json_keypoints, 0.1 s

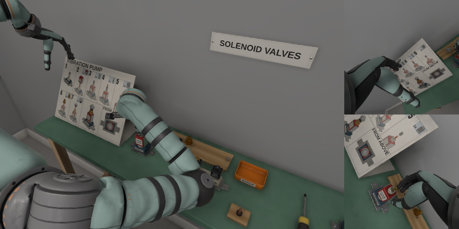R 454 -73 121, 0 0 -100, 92 39 0, 26, tips 13 20 105, 20 59 105, 5 58 106. L 360 154 369, 0 0 -100, -98 -19 0, 81, tips 13 10 103, 18 -89 104, 3 -90 105. Base. Camera -1 -476 617, 70 41 -58, 51 -86 1
{"right": {"points": [454.0, -73.6, 241.5, 432.9, -82.4, 121.5, 475.1, -64.3, 121.5], "thumb": [12.9, 20.0, 104.7], "index": [20.3, 58.7, 105.2], "middle": [5.4, 58.3, 105.6]}, "left": {"points": [359.9, 154.1, 489.5, 310.2, 144.5, 369.6, 409.0, 163.4, 369.4], "thumb": [12.7, 10.3, 103.3], "index": [17.8, -89.0, 104.3], "middle": [3.4, -89.5, 105.3]}, "base": [0.0, 0.0, 0.000]}

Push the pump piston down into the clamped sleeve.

{"right": {"points": [453.8, -73.5, 233.5, 432.6, -82.4, 113.6, 474.7, -64.4, 113.5], "thumb": [13.0, 19.9, 104.7], "index": [20.2, 58.3, 105.3], "middle": [5.0, 58.3, 105.6]}, "left": {"points": [360.0, 153.9, 489.5, 310.3, 144.4, 369.7, 409.1, 163.3, 369.4]}}
